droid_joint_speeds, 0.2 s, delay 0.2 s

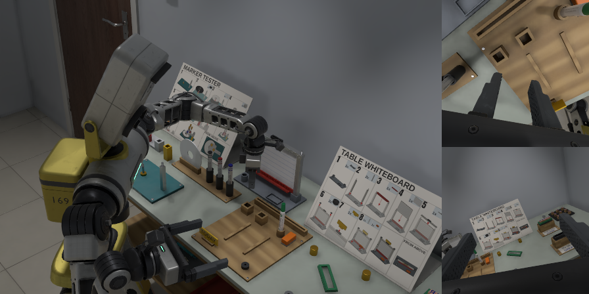R joints 12 39 52 139 -84 82 2, 345 -298 480, 81 58 -7, 57 -82 -9, 110. L joints 42 68 -42 108 -105 96 35, 395 357 165, 0 0 -100, 5 -100 0, 36. Torso joints 443. Base. Camera 468 -1180 1310, -10 83 -55, 99 13 2

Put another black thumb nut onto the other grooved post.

[0.00, 0.00, 0.00, 0.00, 0.00, 0.00, 0.00, 0.00, -0.13, -0.66, -0.14, 0.04, -0.51, 0.15, 2.30, 0.67, 0.000, 0.000, 0.000, 0.00]
